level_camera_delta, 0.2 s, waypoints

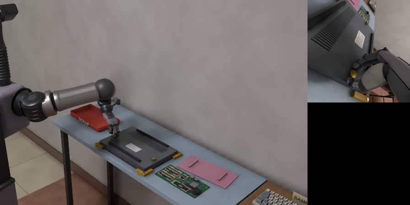R -173 946 1633, 0 100 0, 50 0 -87, 25, tips 12 20 104, 20 58 105, 5 58 105, -8 34 55. Base. Camera 991, 1 43 90, 100 -3 0

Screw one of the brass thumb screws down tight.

R500500500500428500501t500500500i500500500m500500500r500500500 B500500500
